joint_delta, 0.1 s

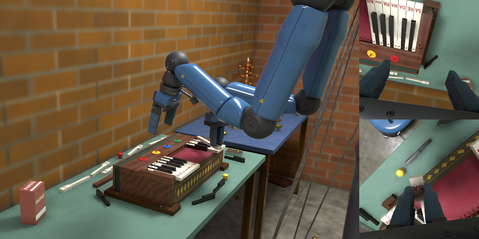R joints -10 2 98 0 -101 41, 446 -153 175, 0 0 -100, 53 85 0, 20. L joints -10 11 109 0 -105 10, 534 136 301, 27 -5 -96, 1 100 -5, 94. Torso joints 832. Base. Camera -103 1233 677, 44 -86 -27, -88 -47 4

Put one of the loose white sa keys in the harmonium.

R460526471500503455481
